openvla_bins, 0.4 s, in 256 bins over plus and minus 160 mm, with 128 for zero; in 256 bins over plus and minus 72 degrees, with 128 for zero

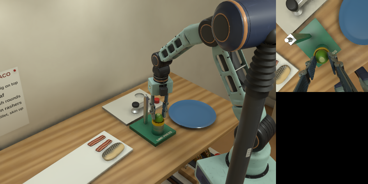R 94 99 1506, -1 84 54, 96 -15 25, 39. Base. Camera 1025, 1 -84 -54

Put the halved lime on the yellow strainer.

128 136 133 128 128 128 62 128 128 128
